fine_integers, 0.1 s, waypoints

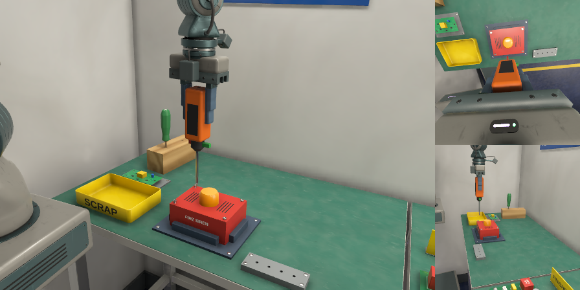R 355 -261 290, 0 0 -100, -13 -99 0, 42. Base. Camera -272 -551 486, 87 34 -35, 38 -93 4
35501,-26103,28953,-31352,2003,-39,4185,0,0,0

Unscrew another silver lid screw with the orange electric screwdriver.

35405,-28547,29176,-31417,2016,-78,3170,5,0,0
